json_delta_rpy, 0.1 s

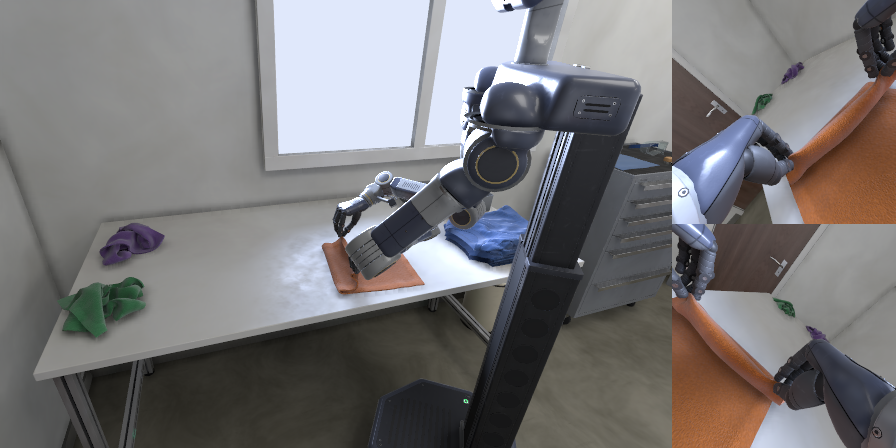R 464 -215 870, 25 25 -94, 67 66 35, 0, tips 17 39 124, 21 55 127, 3 50 127, -12 47 122, -28 49 109. L 360 -26 872, 34 9 -94, -91 -22 -35, 0, tips 14 -38 124, 21 -54 126, 5 -50 126, -13 -47 121, -28 -49 110. Base. Camera 169 891 1491, 25 -85 -46, -95 -30 4

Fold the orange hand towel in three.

{"right": {"position": {"x": -7.2, "y": -3.6, "z": -7.1}, "rotation": {"roll": 0.7, "pitch": -0.6, "yaw": 0.0}}, "left": {"position": {"x": -7.1, "y": -3.4, "z": -7.2}, "rotation": {"roll": 0.3, "pitch": -0.8, "yaw": 0.0}}}
